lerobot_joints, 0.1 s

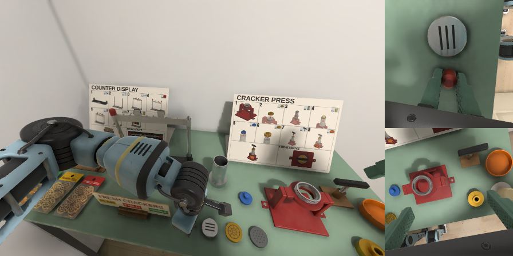R joints 141 76 -82 124 -83 99 -132, 430 -363 272, 31 0 -95, -1 -100 0, 110. L joints 116 22 -102 118 -100 79 -10, 380 46 17, 1 0 -100, -95 31 -1, 21. Torso joints 378. Base. Camera 211 15 496, 80 13 -59, 17 -99 0
{"right_j1.pos": 140.5, "right_j2.pos": 76.1, "right_j3.pos": -82.0, "right_j4.pos": 123.6, "right_j5.pos": -83.0, "right_j6.pos": 99.2, "right_j7.pos": -131.6, "right_grip.pos": 100, "left_j1.pos": 116.2, "left_j2.pos": 21.9, "left_j3.pos": -102.4, "left_j4.pos": 118.5, "left_j5.pos": -99.7, "left_j6.pos": 79.4, "left_j7.pos": -10.0, "left_grip.pos": 19, "t1.pos": 377.7, "forward.pos": 0.0, "left.pos": 0.0, "turn_left.pos": 0.0}

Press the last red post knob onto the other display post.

{"right_j1.pos": 140.5, "right_j2.pos": 76.1, "right_j3.pos": -82.0, "right_j4.pos": 123.6, "right_j5.pos": -83.0, "right_j6.pos": 99.2, "right_j7.pos": -131.6, "right_grip.pos": 100, "left_j1.pos": 116.2, "left_j2.pos": 21.9, "left_j3.pos": -102.4, "left_j4.pos": 118.5, "left_j5.pos": -99.7, "left_j6.pos": 79.4, "left_j7.pos": -9.9, "left_grip.pos": 0, "t1.pos": 377.7, "forward.pos": 0.0, "left.pos": 0.2, "turn_left.pos": 0.0}
